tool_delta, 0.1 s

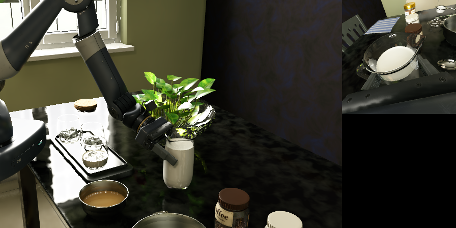R 48 505 977, 78 43 -46, -50 -1 -86, 82. Camera 624, 2 37 93, 100 -4 0

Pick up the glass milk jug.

R519500490500501500490
